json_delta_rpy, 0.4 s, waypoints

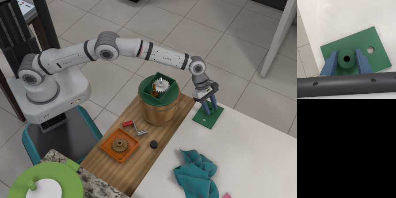R 628 584 83, 53 7 -85, 13 -99 0, 36. Camera 1208 -97 1306, -51 31 -80, 55 84 -2

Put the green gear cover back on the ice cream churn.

{"arm": {"position": {"x": -12.2, "y": -11.2, "z": 66.2}, "rotation": {"roll": -0.1, "pitch": 0.0, "yaw": 0.0}, "grip": 0.00}}
